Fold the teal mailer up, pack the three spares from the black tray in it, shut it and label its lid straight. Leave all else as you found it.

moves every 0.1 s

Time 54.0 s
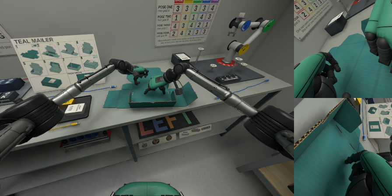C545 R512601358498595533400498500071t514488622i516604624m506543574r490540565l479539559e590563282 L494598384515598516434522428030t516484607i516421607m506457575r491460565l478461559e424558289 E500536

L510524504493500507500
L506520503495500505500
L502512503
L496498502501500499500
L485480501505499495500
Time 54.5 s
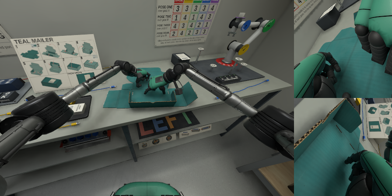C545 R512601358498595533400498500071t514488622i516604624m506543574r490540565l479539559e589563282 L495602384511599512433516427030t516484607i516421607m506457575r491460565l478461559e430558291 E500536

L474467501507500493500e461496489
L463467499507500493500e457496485
L456474498505500495500e461497483
L453481496500500499500e468494485
Ri503487503 L454490490495500503500e472492486
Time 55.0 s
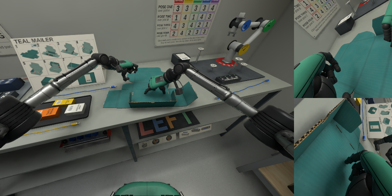C546 R512601358498595533400498499071t513488622i515604624m506543574r490540565l479539559e590563282 L475587381517596520435527429030t516484607i516421607m506457575r491460565l478461559e411556284 E500536

L457501481495500504500e469495481
Rt506509502 L459510473496500503500
L460514470496501502500
L460514469496501502500
L461514470496500502500
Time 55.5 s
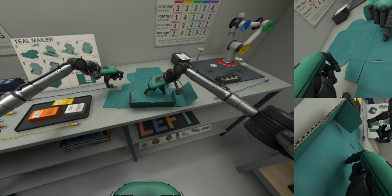C546 R512601358498595533400498499071t513488622i515604624m506543574r490540565l479539559e590563282 L453591366512598515434519428030t516484607i516421607m506457575r491460565l478461559e394555270 E500536

L463518472496500502500
L469526476
L478533483498500501500
L489533493498500501500
L498526500
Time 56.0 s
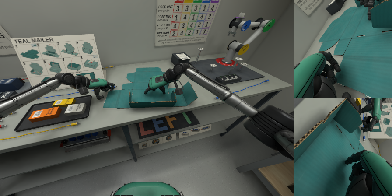C545 R512601358498595533400498499071t513488622i515604624m506543574r490540565l479539559e590563282 L442604356510599512434516427030t516484607i516421607m506457575r491460565l478461559e385555258 E500536

L506514503
Ri504487503 L510508503t500501500
L512507503
Ri505487504 L510507503
L507507502
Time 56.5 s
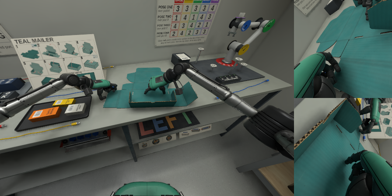C545 R512601358498594533400498499071t513488622i515604624m506543574r490540565l479539559e590563283 L445604356509599511433515427031t513485607i516421607m506457575r491460565l478461559e387557260 E500536

Lt503500500
hold
Lt505500500
hold
Lt506500500
Lt507499500
hold
Lt507499500
Lt507499500
hold
Lt508499499
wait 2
Lt508499499
hold
Lt509499499
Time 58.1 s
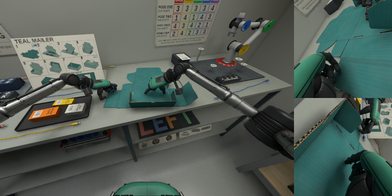C545 R512601358498594533400498499071t513488622i515604624m506543574r490540565l479539559e590563282 L445604356509599511433515427030t515484607i516421607m506457575r491460565l478461559e387557260 E500536

hold
hold
hold
Lt508500499
hold
hold
hold
hold
Lt509500499
hold
hold
hold
hold
Lt508500499
hold
Rt506508502
hold
Lt507501499
Ri505488503
hold
Lt507500499
hold
Lt506500499
hold
hold
hold
Lt506500499
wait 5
Rt506508502
hold
hold
hold
hold
Lt506500499
hold
hold
Rt506507501
hold
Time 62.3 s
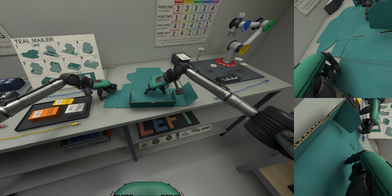C545 R512601358498594533400498499072t513487622i515603624m506543574r490540565l479539559e590563282 L445604356509599511433515427030t515485607i516421607m506457575r491460565l478461559e387557260 E500536

hold
Rt507507502
Rt506506501
Rt506506501 L506501504t505500500e500497502
Rt506506501 L506485508500498499500
L510474517500496499500
